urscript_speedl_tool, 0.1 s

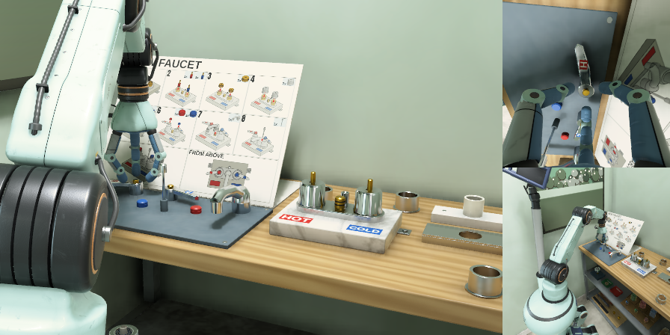R -226 344 1200, 0 100 -1, 76 1 65, 43, tips 0 -28 147, 26 15 146, -26 15 146. Base. Camera 387, 0 26 96, 100 -1 0

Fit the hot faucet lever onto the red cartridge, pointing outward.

speedl(in_tool([0.000, -0.002, 0.049, 0.00, 0.00, 0.00]), a=5)
rq_move(188)
set_thumb([0.000, 0.038, -0.010])
set_index([-0.045, -0.026, -0.015])
set_middle([0.046, -0.028, -0.015])
set_base([0.000, 0.000, 0.00])
